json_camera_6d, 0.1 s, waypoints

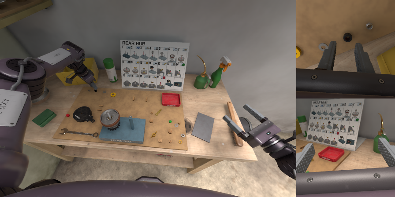R 359 58 478, -44 -70 56, 90 -34 28, 110. L -361 -80 786, 9 53 84, -78 -49 39, 31. Base. Camera 622, 0 -63 -78
{"right": {"position": [0.359, 0.058, 0.478], "rotation": [0.002, -0.630, -0.777, 0.897, -0.342, 0.280], "gripper": 0.110}, "left": {"position": [-0.361, -0.080, 0.786], "rotation": [-0.617, 0.694, -0.371, -0.781, -0.485, 0.392], "gripper": 0.031}, "base": [0.000, 0.000, 0.000]}

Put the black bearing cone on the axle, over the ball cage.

{"right": {"position": [0.359, 0.058, 0.478], "rotation": [0.002, -0.629, -0.777, 0.897, -0.342, 0.280], "gripper": 0.110}, "left": {"position": [-0.361, -0.080, 0.785], "rotation": [-0.617, 0.694, -0.371, -0.782, -0.485, 0.392], "gripper": 0.031}, "base": [0.000, 0.000, 0.000]}
